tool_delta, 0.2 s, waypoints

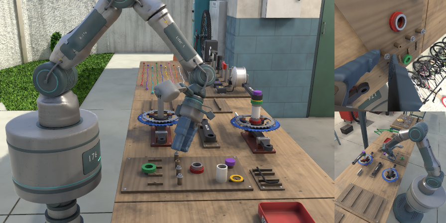R 33 465 1038, -34 83 -45, -50 -56 -66, 27. Base. Camera 513, 0 32 95, 100 0 0

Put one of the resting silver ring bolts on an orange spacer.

R500500506500500500494 B500500500
